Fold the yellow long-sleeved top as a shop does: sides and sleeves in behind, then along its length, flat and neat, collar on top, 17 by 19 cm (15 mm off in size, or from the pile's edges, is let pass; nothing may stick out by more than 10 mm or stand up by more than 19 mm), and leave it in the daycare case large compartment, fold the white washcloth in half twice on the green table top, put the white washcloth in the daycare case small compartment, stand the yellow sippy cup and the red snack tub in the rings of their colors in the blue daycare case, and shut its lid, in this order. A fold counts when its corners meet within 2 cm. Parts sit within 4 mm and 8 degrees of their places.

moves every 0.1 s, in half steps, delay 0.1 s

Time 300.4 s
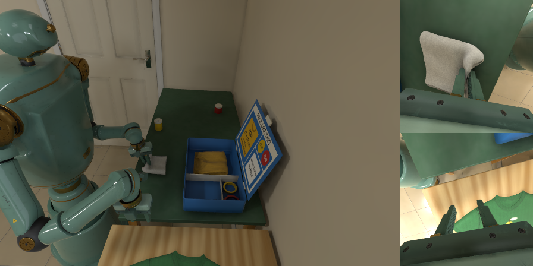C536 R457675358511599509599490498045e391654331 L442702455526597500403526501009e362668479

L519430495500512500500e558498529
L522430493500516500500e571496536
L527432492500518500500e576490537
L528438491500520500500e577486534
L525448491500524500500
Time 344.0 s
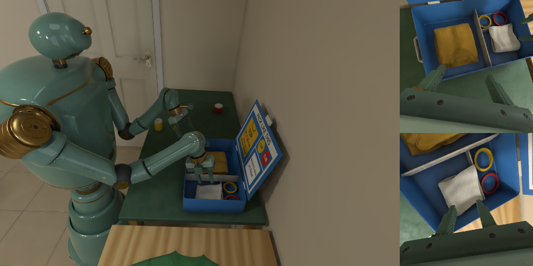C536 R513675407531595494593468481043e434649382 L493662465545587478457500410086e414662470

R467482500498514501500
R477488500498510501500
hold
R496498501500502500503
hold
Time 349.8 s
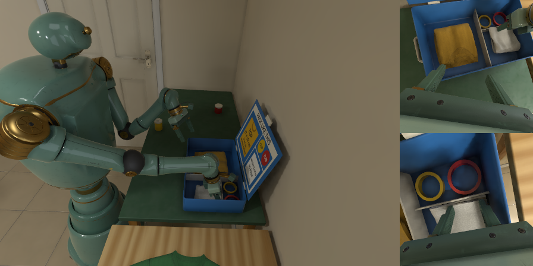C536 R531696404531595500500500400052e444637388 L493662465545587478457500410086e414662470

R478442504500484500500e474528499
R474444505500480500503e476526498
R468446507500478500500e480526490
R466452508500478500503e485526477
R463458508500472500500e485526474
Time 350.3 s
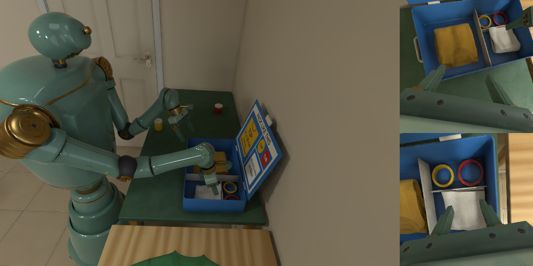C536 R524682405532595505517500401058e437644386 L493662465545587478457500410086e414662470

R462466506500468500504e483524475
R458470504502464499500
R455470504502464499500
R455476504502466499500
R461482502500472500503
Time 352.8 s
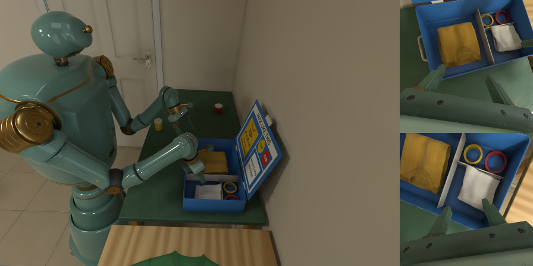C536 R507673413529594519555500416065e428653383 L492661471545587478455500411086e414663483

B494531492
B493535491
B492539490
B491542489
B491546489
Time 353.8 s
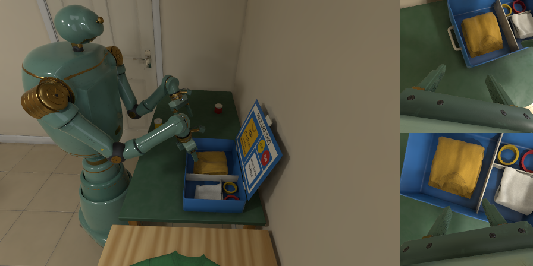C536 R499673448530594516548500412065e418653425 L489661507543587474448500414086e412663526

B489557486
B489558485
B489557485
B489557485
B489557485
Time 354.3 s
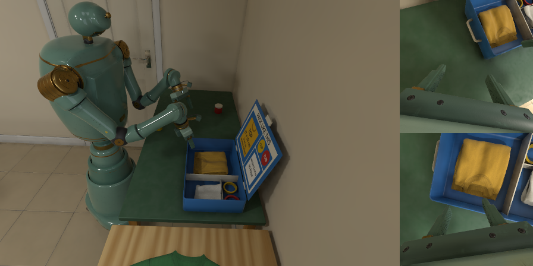C536 R495673471531594515543500410065e413653452 L488661530541587472444500417086e412663553

B489557485
B489555486
B490553487
B490551487
B491548488
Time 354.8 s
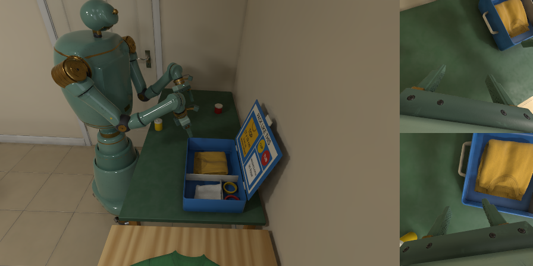C536 R493673493532594513539500408065e410653479 L489661553540587470440500420086e414663579

B491545488
B492542489
B493539490
B493536491
B494531492
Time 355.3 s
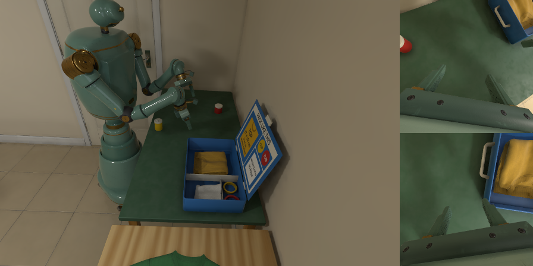C536 R492673510532594512535500406065e409653499 L490662570539587468437500423086e417663599

B495527493
B495523494
B496518495
B497514497
B498509498
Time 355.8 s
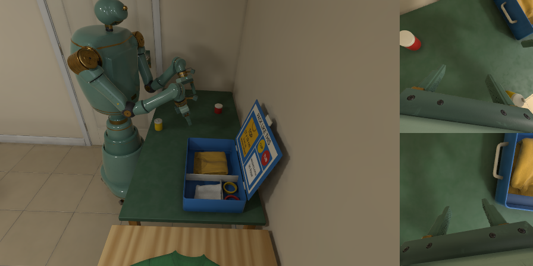C536 R491673519532594511533500406065e408653509 L491661579538587468435500424086e418663610

hold
hold
hold
R488500507 L510502507500498500500
R474498515502498499504 L525504519500496500500
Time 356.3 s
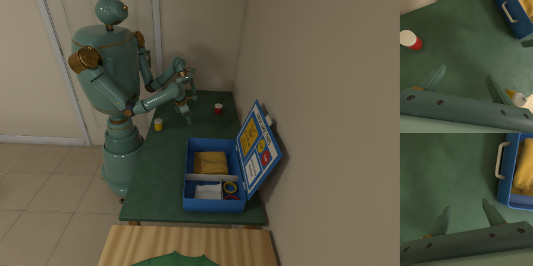C536 R490673520532594511533500406065e407653510 L492662580538587468435500424086e418663610

R456500521500496497500 L541508527500494500500
R445500527500496497500 L552512531500492500497
R439502529502496496500e450528498 L555514536500490500500
R439502529502496496504e451526495 L556516537500490497500
R436504529502494499500e450524498 L556518537500490497500
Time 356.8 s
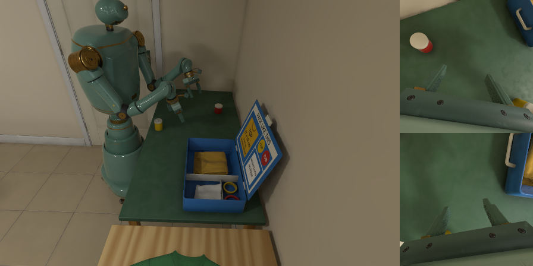C536 R477673527536593513536499407073e396660510 L504665588540587470441500420083e424660608

R438504527502494499500e450520501 L555520536500490497500
R438506527502496499500e446520501 L554520537502490499500
R438506527503496498503e444518503 L554522534502490499500
R438506525503496498500e442516504 L552522535502490499500
R439508522500494497500e441514505 L552524535499490498500
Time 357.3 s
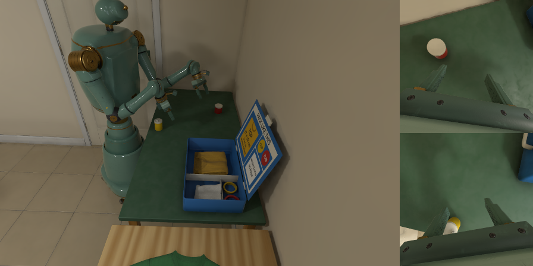C536 R461674533537591516539500408076e382665511 L519671597542587474447500415083e431657606

R438510525500494497500e439512509 L552526535499490498500
R438514525502496496500e433510511 L554528534502488499500
R439518522503496498500e427508516 L551530534502488499500
R437520520502496499500e423502518 L548532533502488499500
R445518520500496497500e427498516 L544532532502490499500
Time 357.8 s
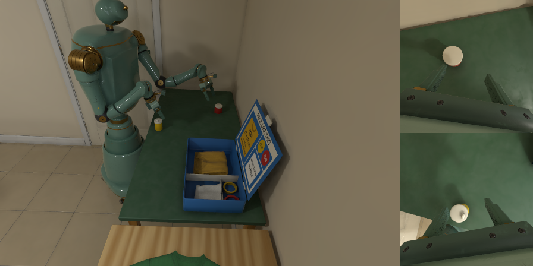C536 R445678539539590519543500410076e363667515 L532679606544587477455500411083e439652606

R451518518500496497500e431496512 L541530527500490497500
R461516512502498499500e447496510 L531524521
R472510509502498499500e462496506 L521516514500494500500
R486504505 L512506509
hold
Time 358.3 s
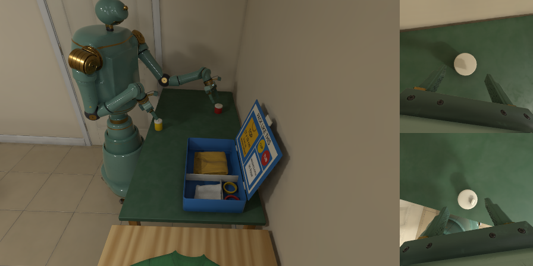C536 R436681542541589520545500411076e351666517 L539685610545587480460499408083e444649608

hold
hold
R502506499 L502504499
R504512499500500500497 L503510498502500499497
R508520501 L506516495
R510524503500500500497 L508520494
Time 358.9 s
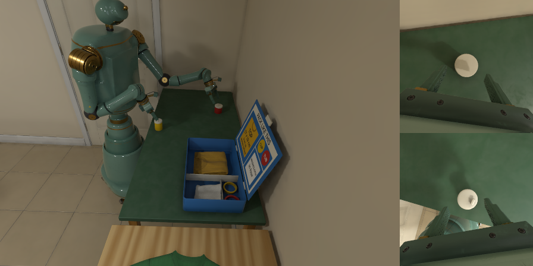C536 R438684542541589520545500411073e351666518 L540687610546587481460500408080e444648607

R511526501e502500493 L511522494
R511526501500500500497e504502489 L511522494500500500496
R511526501e502500499 L512522496
R511526504e499500506 L512524496500500500497
R509524505e503500500 L512522496
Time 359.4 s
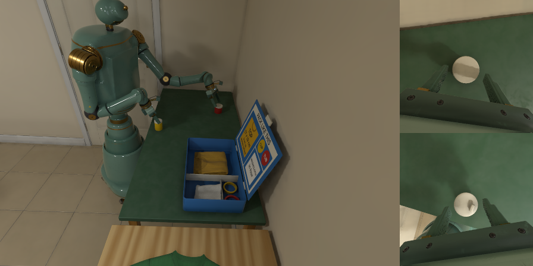C536 R441691542540589520545500411067e351666518 L543693608546587480460500408073e446646607

R509520505500500500497e504502495 L509520495
R508516504e504500495 L508514497e508490494
R505510504e502500499 L506510498e507490490
hold
hold
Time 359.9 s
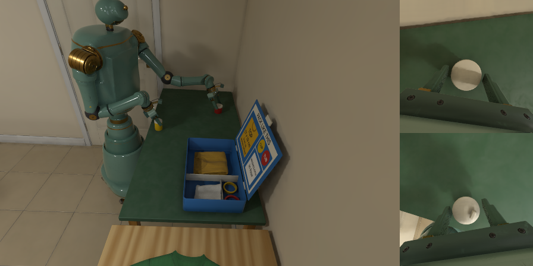C536 R442695544540589520545500411064e352666517 L545697607546587480460500408073e449644607

hold
R500500500500500500494 L497500500500500500493
hold
hold
L500498500
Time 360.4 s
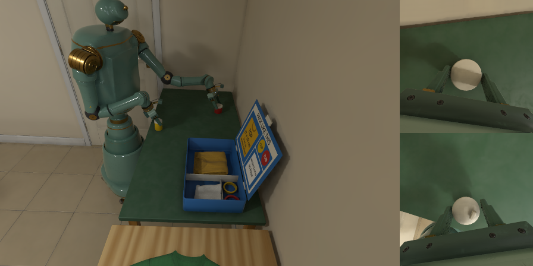C536 R443695544540589521545500411058e352666517 L545697607546587480460500408066e448644606

R498498501500500500495 L500498500500500500495
hold
R499498498500500500496 L500500500500500500496
R499500498
R500500500500500500497
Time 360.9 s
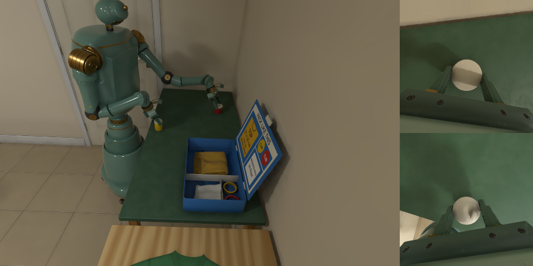C536 R442695543540589520545500411051e352666517 L545697607546587480460500408059e448644606

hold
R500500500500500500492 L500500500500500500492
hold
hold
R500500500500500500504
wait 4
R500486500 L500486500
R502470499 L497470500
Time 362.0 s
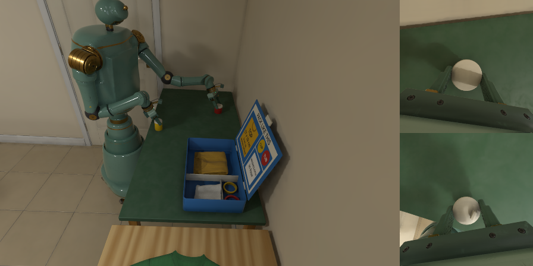C536 R443694543540589520545500411051e352666517 L545696607546587480460500408059e448644606

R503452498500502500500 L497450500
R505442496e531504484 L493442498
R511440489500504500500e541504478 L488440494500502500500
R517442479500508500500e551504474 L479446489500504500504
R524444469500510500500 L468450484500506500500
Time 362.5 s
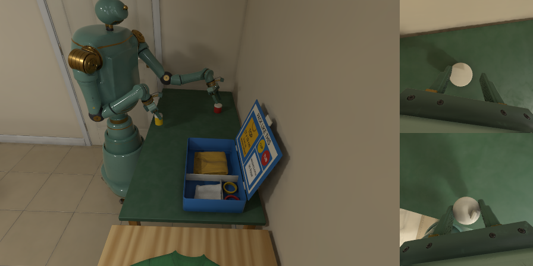C536 R445680541541589519542500409051e361667513 L542682606546587480459500409054e446645604

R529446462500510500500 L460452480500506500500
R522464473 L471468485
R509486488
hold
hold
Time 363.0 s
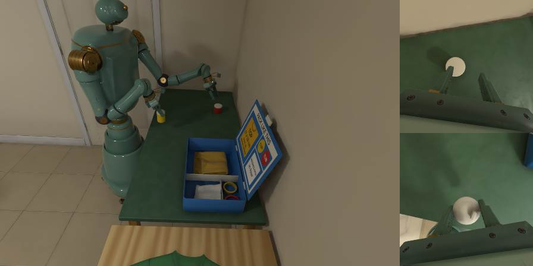C536 R449673536542589518538500407051e370667509 L537676604545587479457501410054e443647601

hold
L499506506500500500503
L503514513500498500510
L505522519501498502500
L506528521501498502507
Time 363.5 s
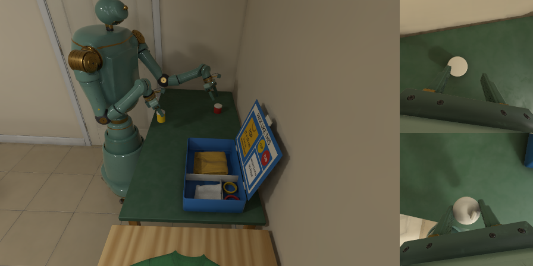C536 R449673536542589518538500407051e370667509 L538679606545587479458501409064e443647602

L506530521500498503500
L505532519500496503507
L504532515502496503500
L503532508
L506530501
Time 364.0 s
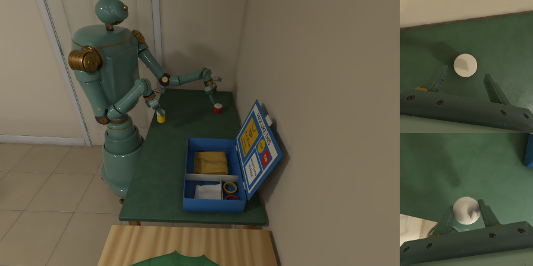C536 R449673536542589518538500407051e370667509 L539688610543588481460500408078e445647604

L510530497500498500500
L514530495
L515530493500500500495
L515530493
L514524495500500500496
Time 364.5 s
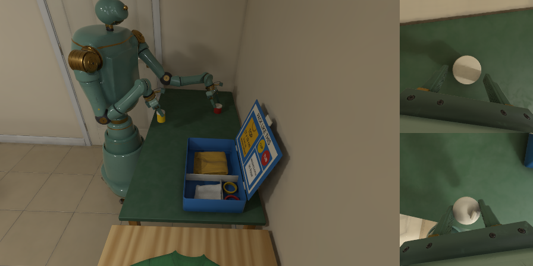C536 R449673536542589518538500407051e370667509 L543695608543588481460500408073e448644605

L509518495
L506512498
L502506499
hold
hold
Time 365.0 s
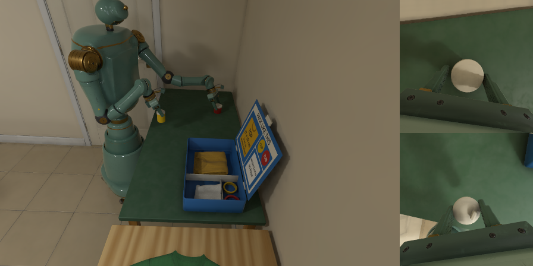C536 R449673536542589518538500407051e370667509 L544699608543588481460500408072e449643606

hold
L500498500500500500493
hold
hold
hold
L499500498500500500494
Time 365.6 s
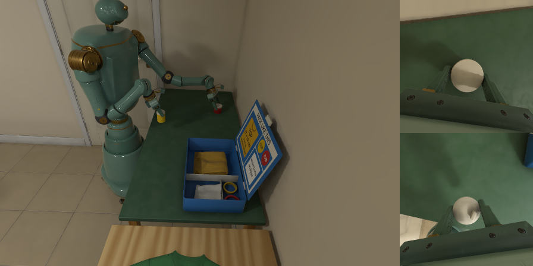C536 R449673536542589518538500407051e370667509 L544699608543588481460500408065e449643606

hold
hold
L498500501500500500490
L498500501500500500490
hold
hold
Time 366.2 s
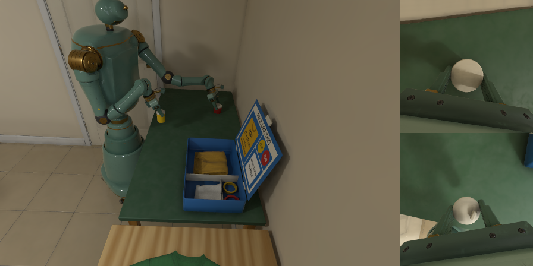C536 R449673536542589518538500407051e370667509 L544699608543588482460500408059e449643606

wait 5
L500498500
L500496500
L500492500
L500488500
L500486500
L500486500e498504504
L500488500
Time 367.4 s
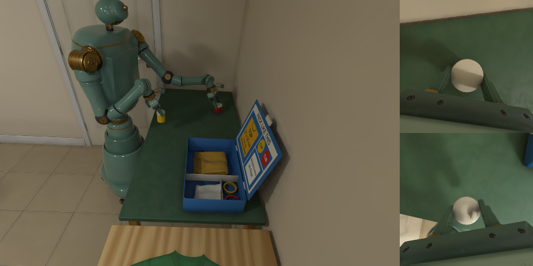C536 R449673536542589518538500407051e370667509 L544696608543588482460500408059e449643606

L498490501
hold
L499496498
hold
hold
R504494495500500500490 L498488501
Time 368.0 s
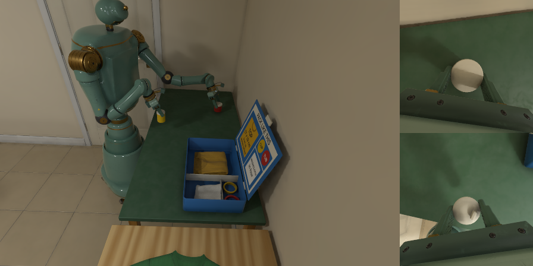C536 R449673536542589517538500407051e370667509 L544695608543588482460500408059e449643606

R509488488500502500500 L497476500
R515482481500504500500 L497462500
R522480476500504500500 L496456498
R524480472500506500500 L495454496
R524482472499506498500 L492458496500502500500
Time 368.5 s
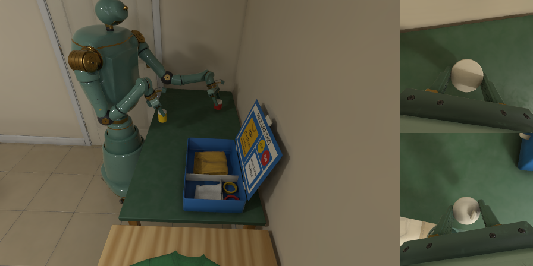C536 R453669532542589517536500407050e376666505 L544687608543588482460500408059e448643604

R522482470499506498500 L484460492500504500500
R522484470500506500500 L476460488500506500500
R521486469500506500500 L469464483e481514495
R520486467500506500500e522492476 L464466482500504500500
R520486467500506500500 L460468480498504501500
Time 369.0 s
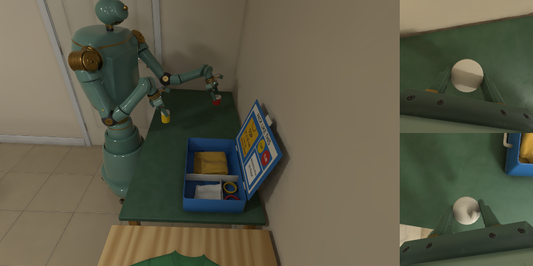C536 R459665524543589514531500405050e383664500 L538677605543588481458501409059e444646602

R521488469500506500500 L457470477498504501500
R520490470499506498500 L459476476498504501500
R520492470499506498500 L459478479500506500500
R518494468500506500500 L458482482500506500500
R520494470500506500500 L458486482500506500500
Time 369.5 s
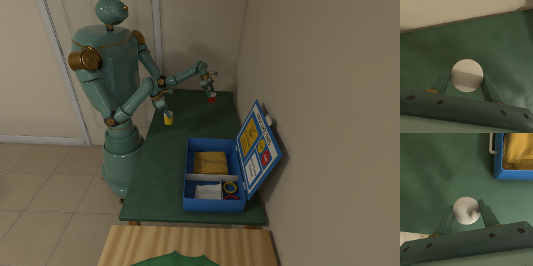C536 R464663516544589512526500403050e388663498 L528670599542588478454500411059e438650599

R520494470500506500500 L461488482
R518494471499506498500 L458490482501504502500e476516501
R518496471499506498500 L458488482501506502500e475520517
R518496471500506500500e513494490 L455490481500506500500e475524527
R518496474500506500500e514492489 L455492481498506501500e474522522
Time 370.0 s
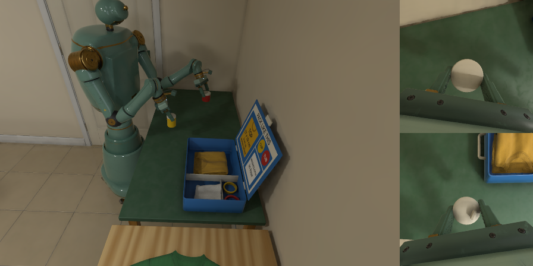C536 R469662508545589509521500402050e391661496 L517667595541588477450501413059e431655601

R516496472500506500500e513494490 L454494483498506501500
R518496471499506498500e512494496 L453494481
R516496472499506498500 L453494481500504500500
R516498475500506500500 L455496481501506502500
R514498479500504500500 L458498484
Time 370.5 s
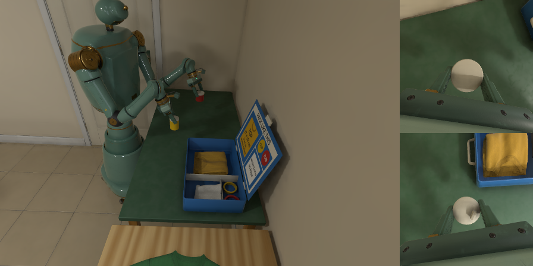C536 R474662501545589507515500401050e394660495 L505665590541588475447501415059e423659602

R511498484500504500500 L469500489498504501500
R504498489 L478500491
R502498493 L488500497
hold
hold
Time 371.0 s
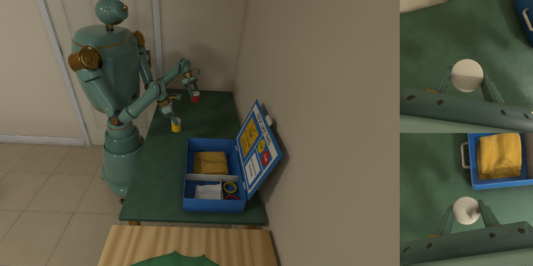C536 R476662497545589506513500401050e396659494 L499665587539588474445500417059e420661602

L500498500
hold
Le505504524
Le510508543
L498500501e509506541
Le505504524
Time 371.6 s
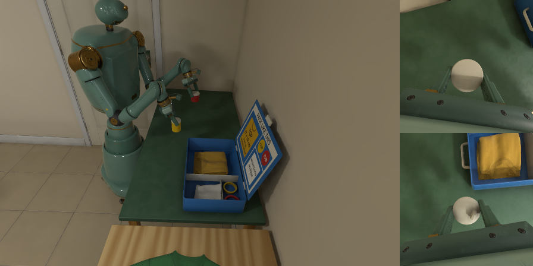C536 R476662497545589506513500401050e396659494 L500665587539588474445500416059e421662609

hold
hold
hold
hold
B501496502
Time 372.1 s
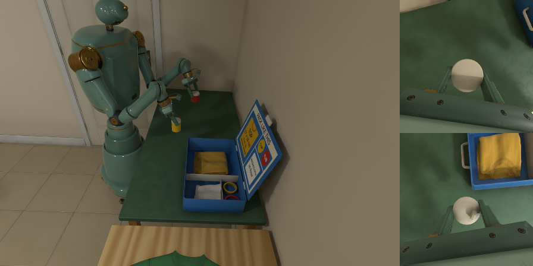C536 R476662497545589506513500401050e396659494 L500665587539588474445500416059e421662610

B503488504
R499500498 B506478507
B508469510
B511461513
B513454516
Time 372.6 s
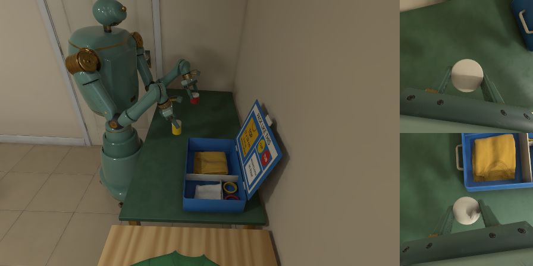C536 R478662488545589507516500401050e398659482 L499665578540588475447500415059e420662598

B515447518
B516441520
B518437522
B519433523
B520430524
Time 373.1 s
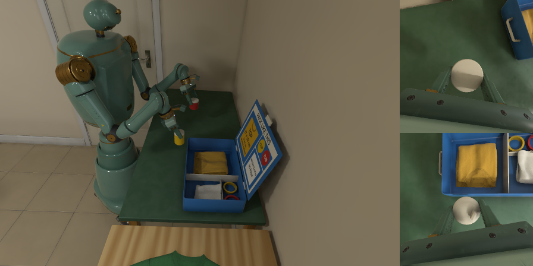C536 R485662464544589510523500403050e405659453 L498665556542588478454500411059e418662570

B520430524
B520430523
B519432523
B518434522
B517439521
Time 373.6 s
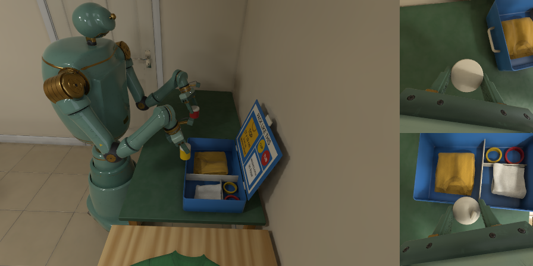C536 R494662437543589514531500405050e415659420 L500665530544588482462500408059e419662538

B516444519
B514450517
B512457514
B509466512
L498498504500500500500 B507474509
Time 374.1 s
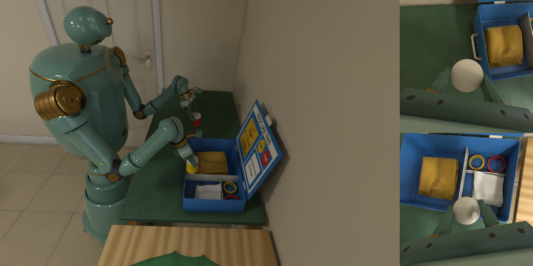C536 R502662419542589517537500407050e424659397 L502665512545588484467500406059e421662515

B504483506
hold
hold
hold
hold
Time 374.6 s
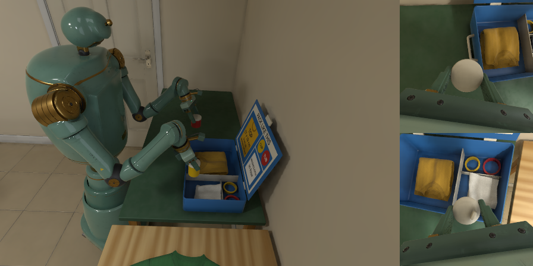C536 R503662417542589517538500407050e426659394 L503665510545588485468500405059e421662512

hold
hold
hold
R511500501
R525500503
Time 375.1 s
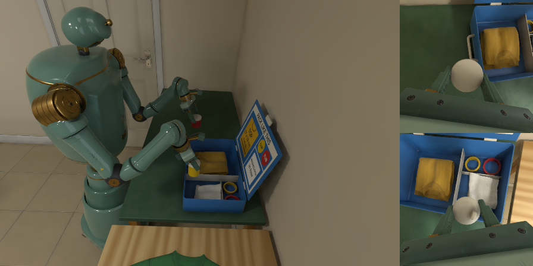C536 R504662417542589517538500407050e426659394 L503665510545588485468500405059e421662512

R542502506500502500500
R553504507500504500500
R559506508e532482531
R558508506500504497500e529480528
R556512505
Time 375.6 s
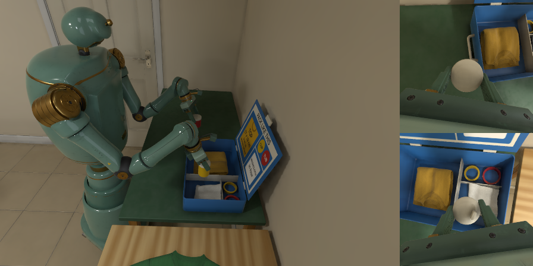C536 R517664419542589516536500407050e434654401 L503665510545588485468500405059e421662512

R555512506500504497500
R553514507
R554514509499504498500
R554516509
R556518507499504498500e532468516
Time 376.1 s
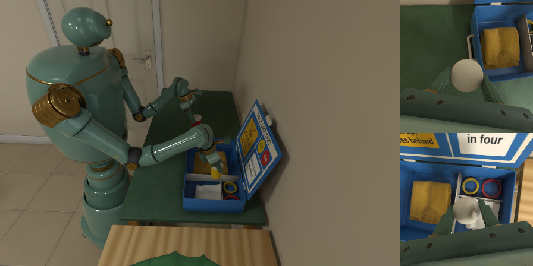C536 R532668421542589515534500406050e442647409 L503665510545588485468500405059e421662512

R556522505500504497500e533468510
R555526506502504499500
R546530505502504499500
R538534504499504498500
R527538502
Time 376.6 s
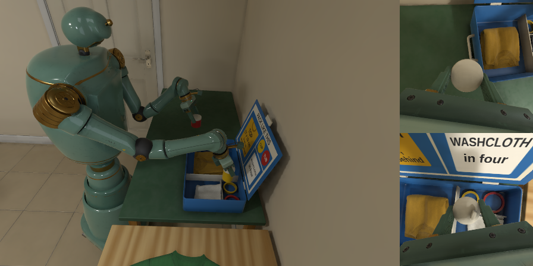C536 R545675422543589514531500405050e450638412 L503665510545588485468500405059e421662512

R518538501
R510532500502502499500
R504524499
R502512499
hold
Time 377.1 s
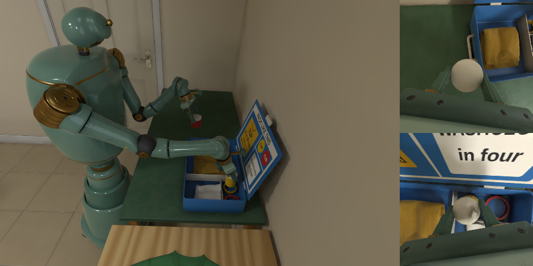C536 R548683422543589514530500405050e452636412 L503665510545588485468500405059e421662512

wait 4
R498498497
hold
R499500498
hold
hold
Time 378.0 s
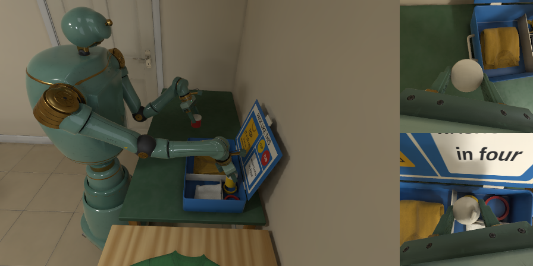C536 R548683422543589514530500405050e452636412 L503665510545588485468500405059e421662512

R501500502
R501504502
R502510503
R502512503
R501514502
